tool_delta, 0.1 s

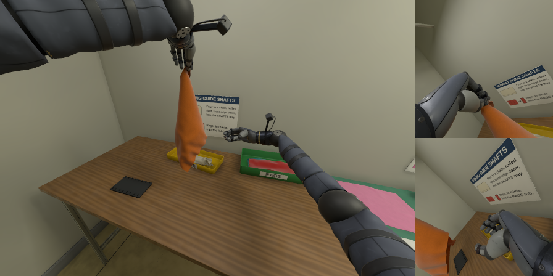R 98 290 613, -97 21 -13, -14 0 99, 34, tips 15 22 124, 21 71 126, 4 71 125, -13 72 121, -27 74 110. L -63 -13 544, -5 77 64, 6 64 -77, 0, tips 11 -43 124, 20 -47 125, 4 -53 127, -13 -47 122, -28 -49 110. Base. Head 0 26. Camera 1399, 0 44 90, 100 0 0

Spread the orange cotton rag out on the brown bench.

R500500500500500500501t500500500i500499500m500500500r500501500l500500500 L500500500t505482493i499509496m501507496r500500500 B500500500
